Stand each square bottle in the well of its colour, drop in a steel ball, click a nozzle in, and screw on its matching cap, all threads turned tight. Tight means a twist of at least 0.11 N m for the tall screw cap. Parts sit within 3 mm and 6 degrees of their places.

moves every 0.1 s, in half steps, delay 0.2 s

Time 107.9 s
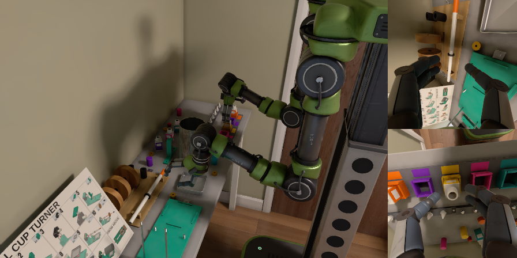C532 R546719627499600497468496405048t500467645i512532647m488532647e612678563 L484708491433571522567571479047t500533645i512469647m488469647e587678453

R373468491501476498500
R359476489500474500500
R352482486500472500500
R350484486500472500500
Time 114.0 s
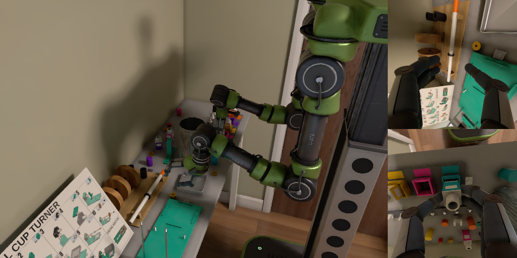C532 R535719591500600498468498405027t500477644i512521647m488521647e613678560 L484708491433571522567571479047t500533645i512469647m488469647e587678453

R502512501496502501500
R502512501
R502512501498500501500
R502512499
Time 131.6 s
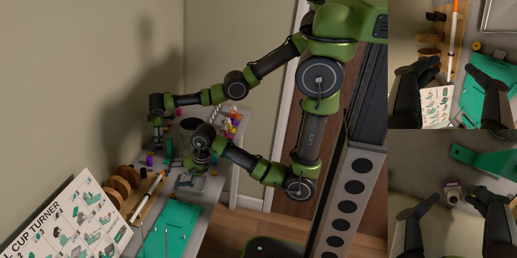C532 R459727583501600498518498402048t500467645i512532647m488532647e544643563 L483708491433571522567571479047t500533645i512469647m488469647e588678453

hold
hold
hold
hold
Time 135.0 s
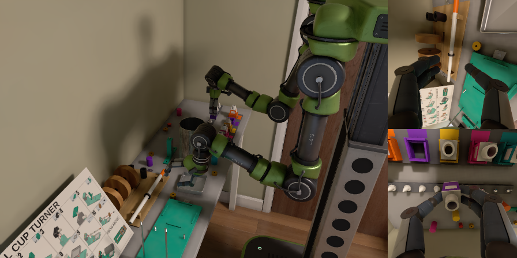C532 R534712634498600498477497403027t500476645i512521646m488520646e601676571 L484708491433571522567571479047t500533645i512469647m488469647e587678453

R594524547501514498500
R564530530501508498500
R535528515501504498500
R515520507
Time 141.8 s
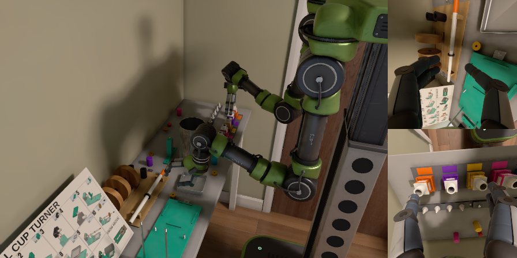C532 R553712644501600496470496405126t500425646i512573647m488573647e606677570 L484708491433571522567571479047t500533645i512469647m488469647e587678453

R498496451498538514500t500510499i500490499m500491499
R494494429499558525500t500510499i500489499m500490499
R490494415500572535500t500511500i500488500m500489500
R487496412503582547500t500511500i500487500m500488500
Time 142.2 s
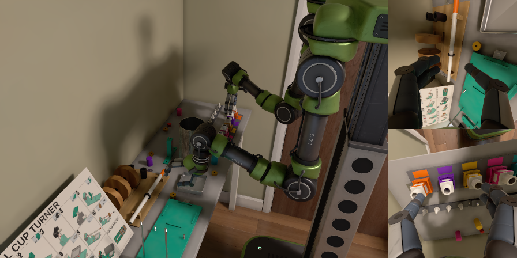C532 R552712640497600495460494408106t500438646i512560647m488561647e608677569 L484708491433571522567571479047t500533645i512469647m488469647e587678453

R482498415503584553500t500512498i500487495m500488497
R477498424502586557500t500511495i500488491m500488493
R468496432499586558500t500512488i500487485m500487487
R461492442494588555500t500513486i500489489m500488487
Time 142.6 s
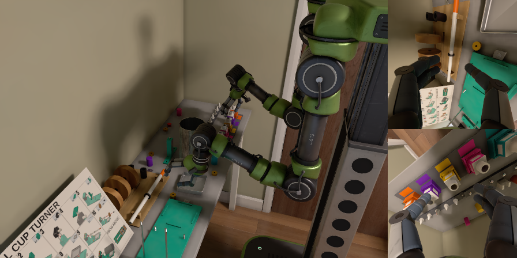C532 R549711625468595506424478439073t500453645i512542644m488544645e620678558 L484708491433571522567571479047t500533645i512469647m488469647e587678453

R453486448486588552500t500512489i500489493m500489491
R449482453481590549500t500511494i500490498m500490496
R446480457476590545500t500510498i500489499m500491499
R448490459469588541500t500511499i500494499m500494499
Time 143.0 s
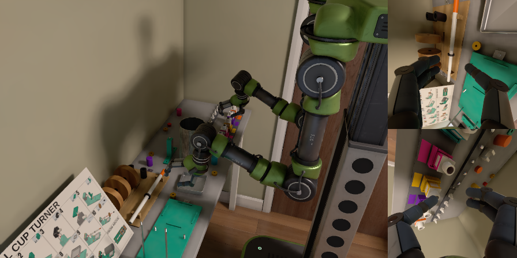C532 R541710615448581525415450483043t500469631i512528631m488529632e626678554 L484708491433571522567571479047t500533645i512469647m488469647e587678453

R451504462462588535500t500505500i500495500m500494500
R458516466456588528500t500505500i500497500m500495500
R463522470450588520500t500502499i500497499m500497499
R466524473448590513500t500502500i500498500m500497500
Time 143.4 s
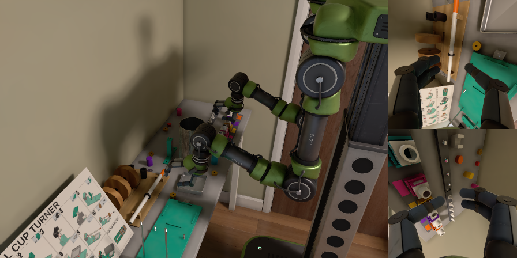C532 R532708609446575538430435528025t500479629i512520631m488522631e625678556 L483708491433571522567571479047t500533645i512469647m488469647e587678453

R470522474448590507500t500503498i500497499m500497499
R473526471449590503500t500500501i500500501m500500501
R474530467451590502500m500499500
R475534465455592505500t500499501
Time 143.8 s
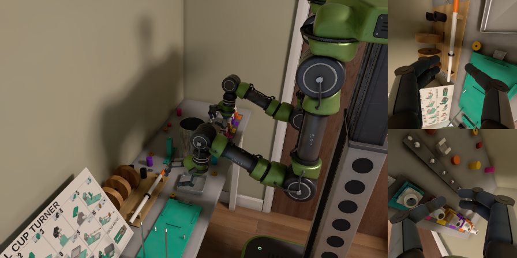C532 R526713604462583541469447579018t500482629i512517630m488517630e616678560 L484708491433571522567571479047t500533645i512469647m488469647e587678453

R473532465458594508500
R473534465459594513500
R470532468459594519500
R468530469459594523500
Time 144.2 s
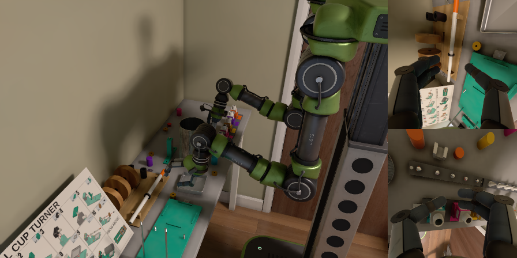C532 R522718599478591535512468594019t500481630i512517631m488517631e614678561 L484708491433571522567571479047t500533645i512469647m488469647e587678453

R465526471461592526500
R463518472459590525500
R462512474456588522500
R462504474454580507500
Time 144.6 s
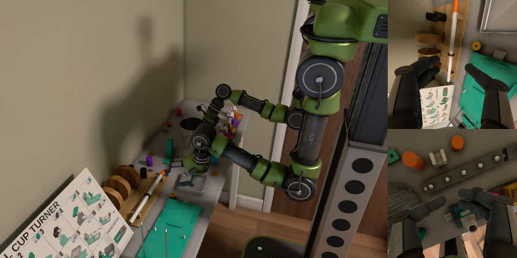C532 R515724593483596521569496573019t500481630i512517631m488517631e616678560 L484708491433571522567571479047t500533645i512469647m488469647e587678453

R462500474456568495500
R468504476467550486500
R477510478479534485500
R490514484491518489500
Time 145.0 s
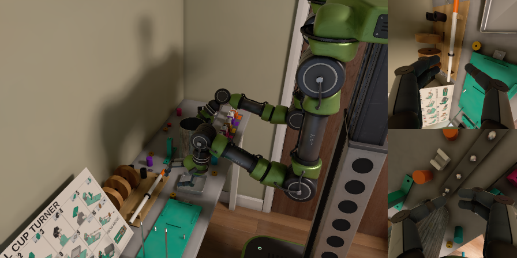C532 R508725588486599503593513533019t500481630i512517631m488517631e612678561 L484708491433571522567571479047t500533645i512469647m488469647e587678453

R498512491
hold
hold
hold
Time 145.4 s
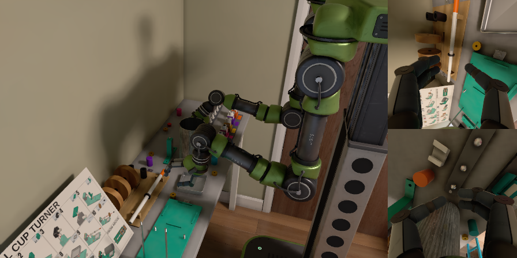C532 R506728586492600498597509522019t500481630i512517631m488517631e610678562 L483708491433571522567571479047t500533645i512469647m488469647e587678453

hold
R499502502
R501506504
R500508506
R500510506500502500500
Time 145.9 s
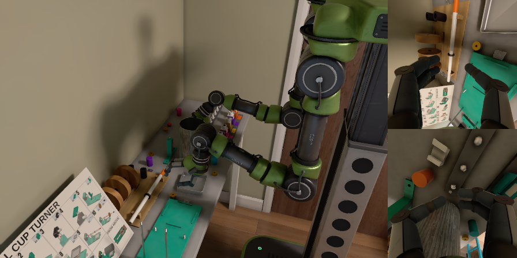C532 R506728586492600498597508522019t500481630i512517631m488517631e609678562 L484708491433571522567571479047t500533645i512469647m488469647e587678453

R498510506
R500512506
R500512506
R500512508
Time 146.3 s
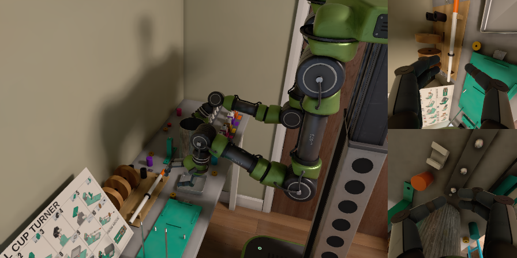C532 R506730587492600498597508521019t500481630i512517631m488517631e609678562 L484708491433571522567571479047t500533645i512469647m488469647e587678453

R500510506
R501510504
R501512502
R499512502
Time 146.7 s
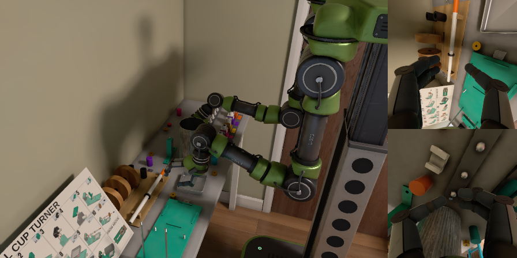C532 R506732588492600498597508521019t500481630i512517631m488517631e608678563 L484708491433571522567571479047t500533645i512469647m488469647e587678453

R500512500
R502510501
R502510499
R502510499
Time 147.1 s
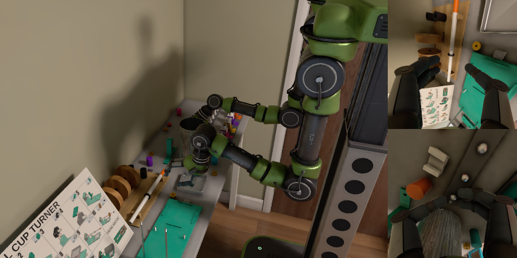C532 R505734588492600498597508521019t500481630i512517631m488517631e608678563 L484708491433571522567571479047t500533645i512469647m488469647e587678453

R502512499
R502512499
R502512501
R502512501
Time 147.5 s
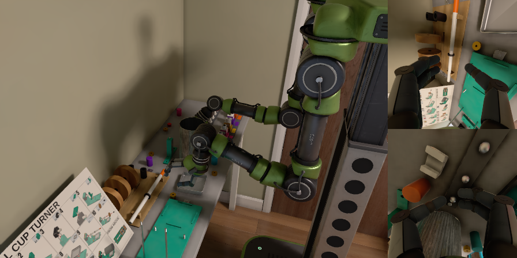C532 R505736588492600498597508521019t500481630i512517631m488517631e608678563 L484708491433571522567571479047t500533645i512469647m488469647e587678453

R502498501m500501500
Ri500501501
R500496500
hold
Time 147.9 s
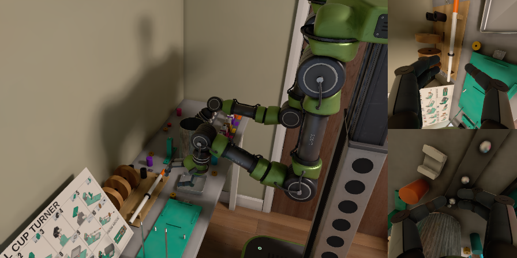C532 R506737588492600498597508521019t500481630i512517630m488517630e608678563 L484708491432571522567571479047t500533645i512469647m488469647e587678453

Ri500501501
hold
Rt500505500i500495500m500495500
R501500498501500502500
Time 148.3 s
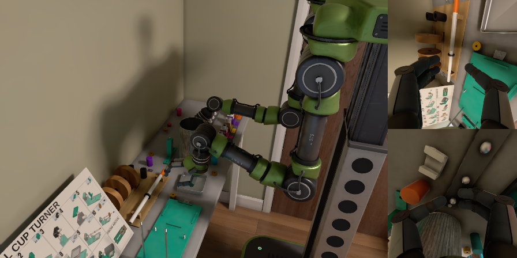C532 R505737588492600498597508521020t500481630i512517631m488518630e608678563 L483708491433571522567571479047t500533645i512469647m488469647e587678453

Rt500505500i500495500
Rt500505500i500495500m500495500
Rt500505500i500495500m500495500
Rt500505500i500495500m500495500
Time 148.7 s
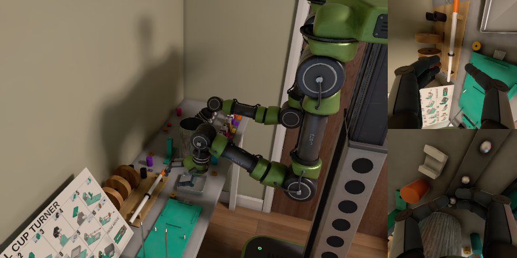C532 R505737588491600498597509521010t500486630i512513631m488513630e608678563 L484708491433571522567571479047t500533645i512469647m488469647e587678453

Rt500501500i500495500m500501500
Ri500498500m500499500
Rt500503498i500500499m500497498
Rt500503498
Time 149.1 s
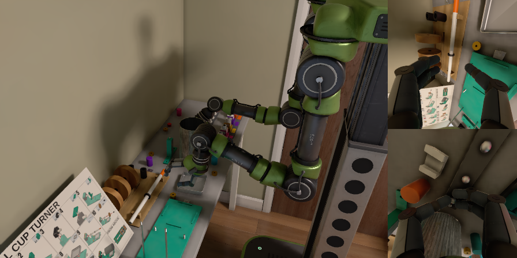C532 R505737588491600498597509521003t500490630i512508631m488511631e609678563 L484708491433571522567571479047t500533645i512469647m488469647e587678453

R502498499i500500499
R502494499m500497499
R504484499
R508464500500502500500
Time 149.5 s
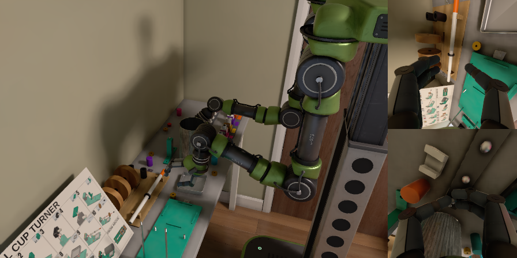C532 R505737588491600498597509521002t500490629i512507630m488511631e609678563 L484708491433571522567571479047t500533645i512469647m488469647e587678453

R522446503500508500500
R548428506500516500500
R574420510500524500500
R597418513499532502500
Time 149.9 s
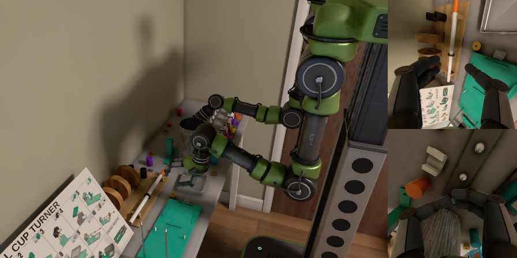C532 R507732588491600498598509520002t500490629i512507630m488511631e610678562 L483708491433571522567571479047t500533645i512469647m488469647e587678453

R605426513500534500500
R603440512500534500500
R589460510500530500500
R570486509501524498500t500501500m500496498
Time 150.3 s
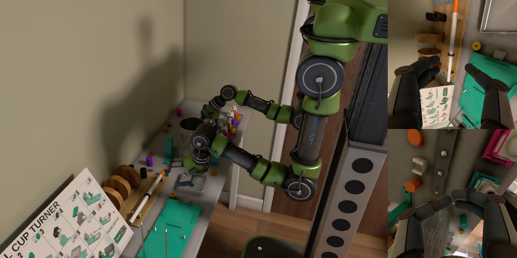C532 R521719590490599500599510504002t500490629i512507630m488511631e623678557 L484708491433571522567571479047t500533645i512469647m488469647e587678453

R548510506501516498500
R526526504
R512530502501504498500
R504524499
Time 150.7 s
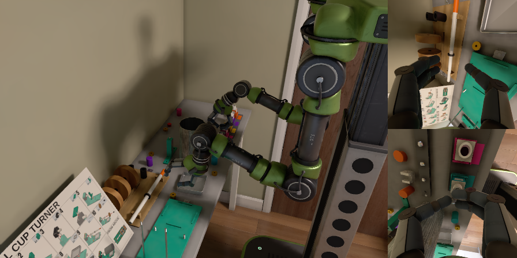C532 R534715592490600501599510489002t500490629i512507630m488511631e633677552 L484708491433571522567571479047t500533645i512469647m488469647e587678453

R502514499
hold
hold
hold
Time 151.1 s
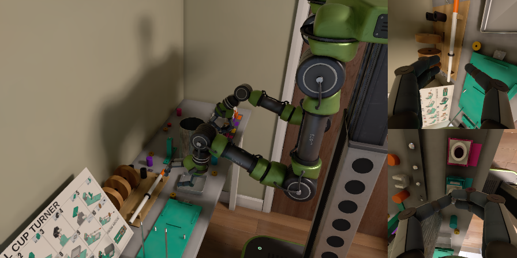C532 R535719592491600502599509487002t500490630i512507630m488511631e634676551 L483708491433571522567571479047t500533645i512469647m488469647e587678453

hold
Rm500498499
Rt500501500m500499500
Rt500499500i500501500m500501500
Rt500497500i500503500m500503500
R502500501499500502500t500495500i500505500m500504500
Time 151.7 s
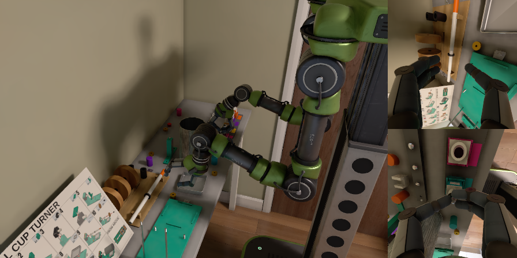C532 R535720592491600502599509487002t500490630i512507630m488511632e634676551 L484708491433571522567571479047t500533645i512469647m488469647e587678453

Rt500492500i500509501m500507500
Rm500504500
Rm500502499
hold
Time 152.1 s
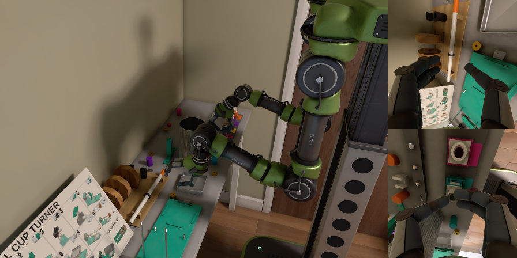C532 R535720592491600501599509487011t500485630i512512630m488515632e634676551 L484708491433571522567571479047t500533645i512469647m488469647e587678453

R501498498
Ri500501500
hold
R502496499
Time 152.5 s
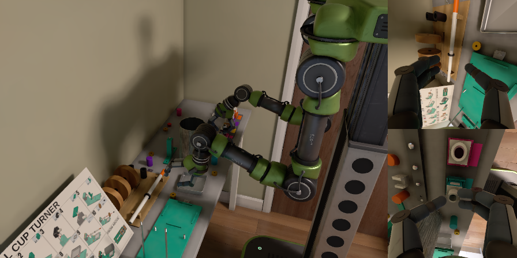C532 R535720592491600501599510487019t500481630i512517631m488517631e634676551 L483708491433571522567571479047t500533645i512469647m488469647e587678453

R502492499
R500486500500498500500
R489476503500494500500
R469476505501482498500
R438490511499466498500
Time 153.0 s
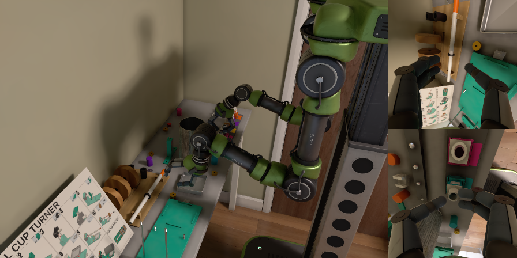C532 R535719592491600501599510487019t500481630i512517631m488517631e634676551 L483708491433571522567571479047t500533645i512469647m488469647e587678453

R412516515499450498500
R394544518498438499500
R397566517499438502500
R419580511499448504500
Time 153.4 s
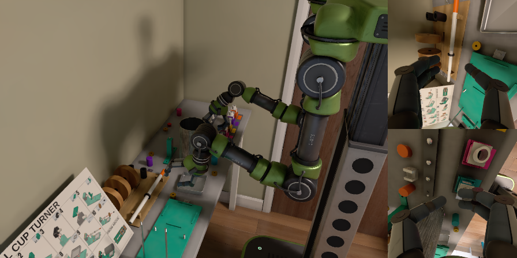C532 R526717594492600500600508504019t500481630i512517631m488517631e624678556 L484708491433571522567571479047t500533645i512469647m488469647e587678453

R448580507499464504500
R474566503
R492548500
R499530498
